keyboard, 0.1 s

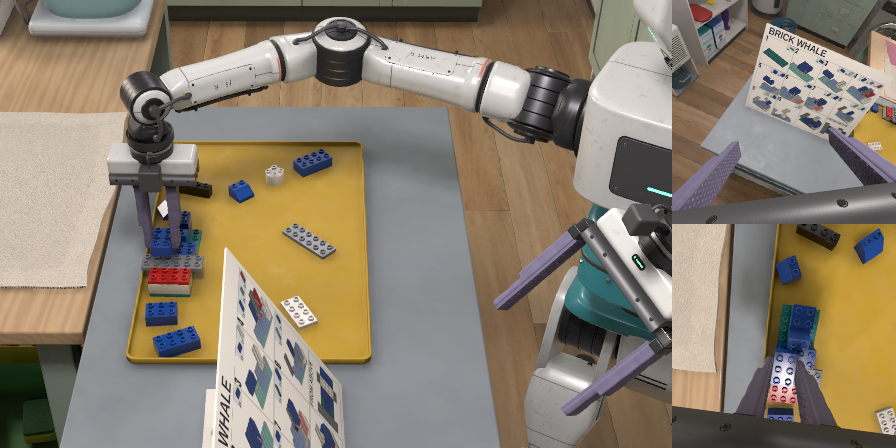R -265 1119 1362, 0 100 0, 100 0 -2, 30. L 228 862 859, -64 76 -7, -45 -30 84, 128. Base. Camera 1185, 0 62 78, 100 -1 0

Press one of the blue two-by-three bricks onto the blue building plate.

R> f1 x30
